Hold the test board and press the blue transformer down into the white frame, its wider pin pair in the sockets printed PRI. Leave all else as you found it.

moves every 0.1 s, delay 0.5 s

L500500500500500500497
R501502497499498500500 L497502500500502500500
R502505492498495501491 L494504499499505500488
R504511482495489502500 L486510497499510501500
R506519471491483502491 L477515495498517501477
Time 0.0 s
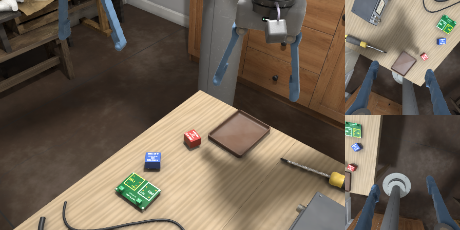C542 R456590411500600500406500533124e406539476 L539591371500600500405500532124e617541396

R510527459487475502500 L466522494497524502500
R512533449483470501492 L457528492496531503486
R514537443481465500500 L451532491495535504500
R515539440480464499491 L448535491495538504486e456544508
R515539439479463497500 L447535491495539505500
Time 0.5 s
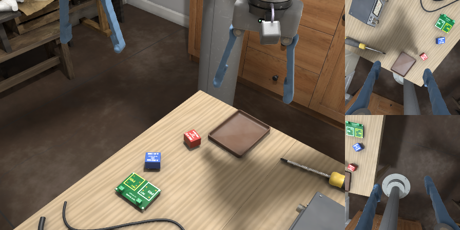C542 R457591409499600498404500528115e407541475 L537592371500600499407500537112e616542396

R515539439479463495491 L446536491495539505487
R516539439479463493500 L446535490496538506500
R516539440480463492493 L446535491496538506491
R515537443481465490500 L450533491497536506500
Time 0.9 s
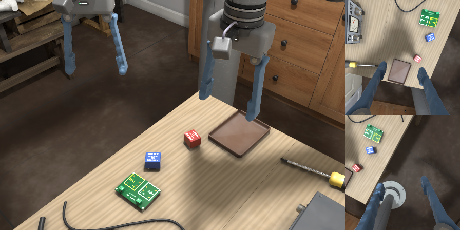C542 R461600395501599483400501498098e412555472 L525600368497600497422499563085e605551396

R514534448484468490500 L456530493497533506497
R511527458487474491500 L465524494498526505500
R509520469490481493500 L474517496498519504500
R506512481493489495500 L483510497498512503500
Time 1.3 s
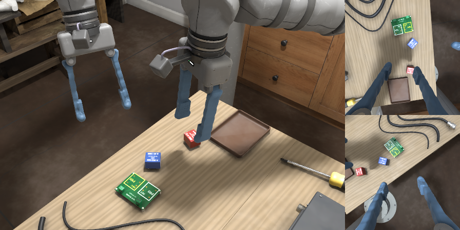C542 R466613375517593467409502458080e421571471 L508611365490599496455499590058e590563399

hold
hold
hold
hold
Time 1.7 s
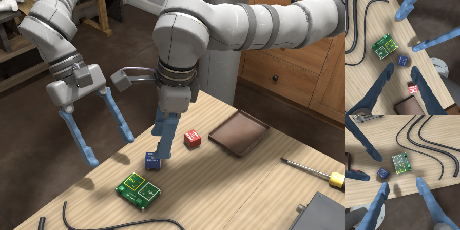C542 R471624358541584464431502428073e433578465 L493621363483599500491499600046e576568404

hold
L500503500
L500505500
L500510500
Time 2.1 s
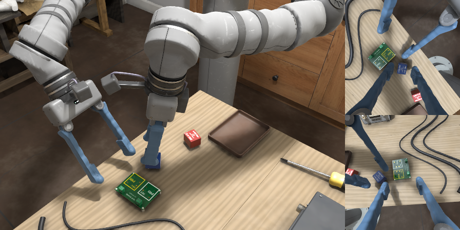C542 R472627354548580463439500421073e437579461 L489624362481598500502500600046e573569405

L500513500
L500515500
L500515500
L500513500
L500511500
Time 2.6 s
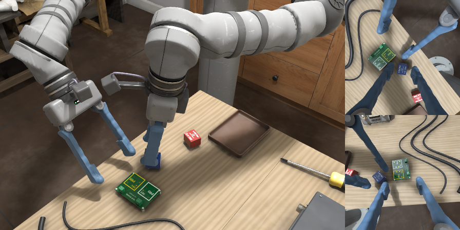C542 R472627354548580463438500421073e437579461 L489624362481598500502500600046e573569405

hold
hold
hold
L500500500500500500460
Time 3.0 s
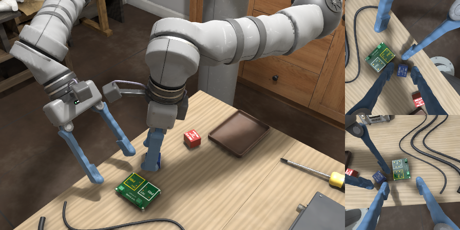C542 R472627354548580463438500421073e437579461 L489629362481598500502500600046e572571406

L500500500500500500460
L500500500500500500460
L500500500500500500460
L500500500500500500474
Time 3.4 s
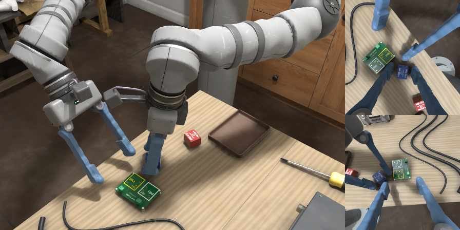C542 R472627354548580463438500421073e437579461 L489631362481598500502500600046e572572407

hold
hold
hold
L500496500
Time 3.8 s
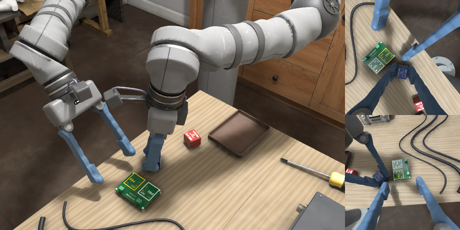C542 R472627354548580463438500421073e437579461 L489631362481598500502500600026e572572407

L501491500
L501482498500498500500
L502475495500496500500
R502501498 L504472489500489500500
R504502496 L506474482500483500500
R509504493 L508481473500473500500
R513505490 L509488467500466500500
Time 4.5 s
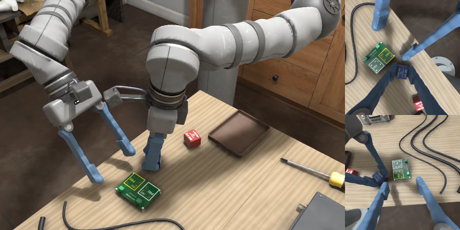C542 R472627354548580463438500421073e437579461 L489630362481598500502500600026e572572407

R516507489 L506493466500461500500
R516509488 L502496468500459500500
R514510490 L496499472499460500500
R510510492 L493502477499463500500
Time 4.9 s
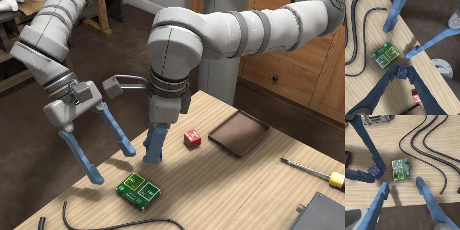C542 R472627353548580463438500421073e438579461 L490623359481598498492500600026e573568405

R507509495 L491507484499470500500
R504506497 L491512490499477500500
R503504498 L492517496499485500500
R501502499500500501460 L494518500
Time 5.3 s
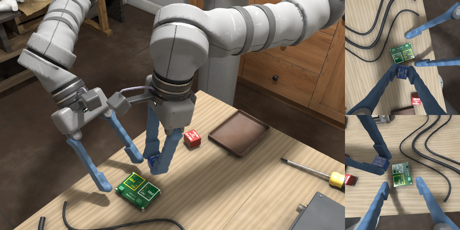C542 R477629350548580463439500421073e442578458 L492620349483598492454500589026e571563403

R500501500500500501460 L496516501
R500500500500500500460 L497512501
L499507501
hold
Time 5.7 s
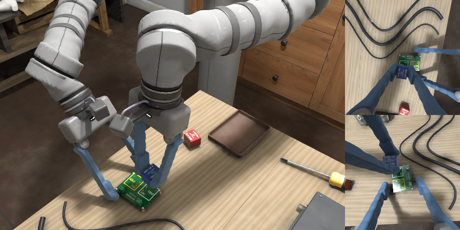C542 R480632348548580463438500421073e445578456 L490621343488598486425500567026e563560405

R500500500500500500460
R500500500500500500490 L500501500
R500500500500500500490
R500500500500500500490
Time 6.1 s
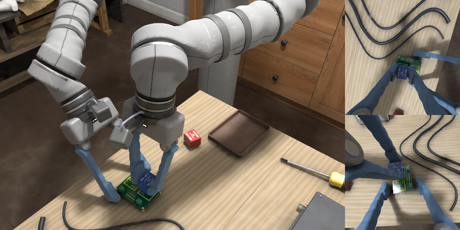C542 R480632348547580463439500421073e446578455 L488627343489598485421500561026e560560407

hold
hold
hold
hold
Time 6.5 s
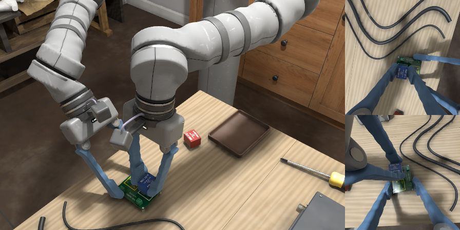C542 R480632348548580463439500421053e446578455 L488627343489598484421500561026e560561407

hold
L500500500
L500502500500500499500
L500504500
L500506500
L500507500
L500508500
L500510500
L500512500
L500514500
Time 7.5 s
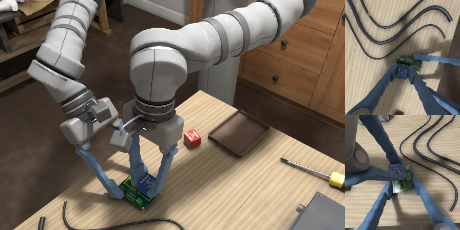C542 R480632348548580463439500421053e446578455 L488628343489598485421501561026e559561407

L500515500
hold
hold
L501508500
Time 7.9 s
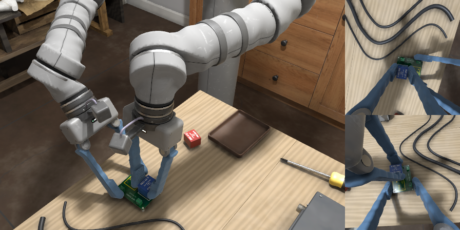C542 R480632348548580463438500421053e446578455 L488629343489598485421501561026e558561408

L501505500
L501501500
L501497500
L501497500500500500500
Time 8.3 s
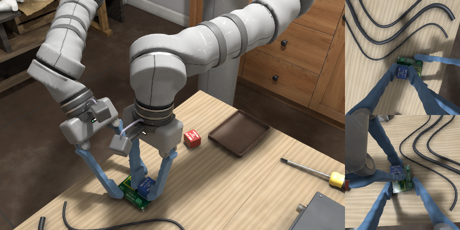C542 R480632348547580463438500421053e446578455 L488630343489598484421501562026e558561408

R500500500 L500497500
hold
hold
hold
L500500500
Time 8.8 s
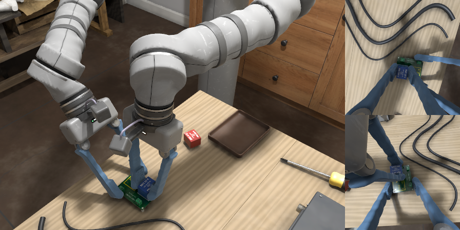C542 R480632348548580463438500421053e446578455 L488630343489598484421501561026e558561408

R500501500500500500518 L500501500500500500510
L500502500
hold
hold
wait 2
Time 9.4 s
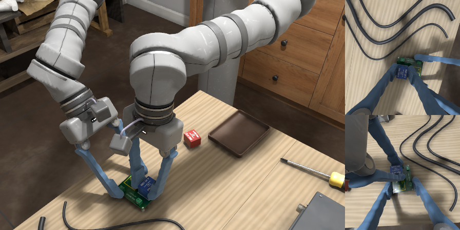C542 R480632348548580463438500421053e446578455 L488630343489598484421501561026e558561408

R500499500 L500500501
R499496501 L500496500
R497492502 L500491500
R493484505 L501481500
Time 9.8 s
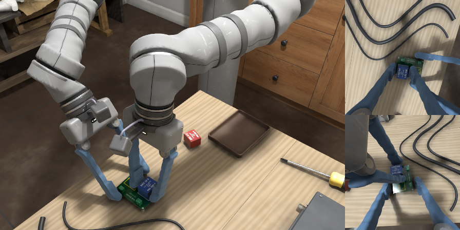C542 R480632348548580463438500421071e446578455 L488630343490598484421502561036e558561408

R489476508 L504472500
R482467513 L513464498
R475461518 L522461496
R472461520 L531462495e536495484
R472464520 L535467494
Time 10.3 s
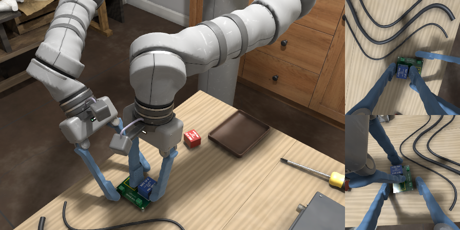C542 R480631348548580463438500421071e445578456 L488629343489598484421501561036e558561408

R477473517 L533475495
R483481512 L526483496
R491489507501499500500
L507496499
